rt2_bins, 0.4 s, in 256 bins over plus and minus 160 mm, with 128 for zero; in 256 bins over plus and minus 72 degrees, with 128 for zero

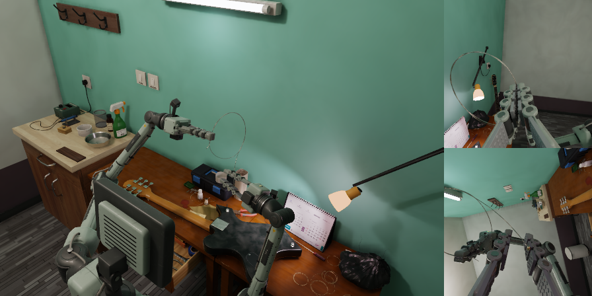R 543 -2 1148, 24 97 -1, -43 9 -90, 24. L 524 67 1295, 4 -100 5, -95 -2 31, 0. Camera -167 -493 1788, 69 51 -52, 60 -80 3

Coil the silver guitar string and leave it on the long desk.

0 122 115 132 133 95 162 202 128 123 132 132 138 125 255
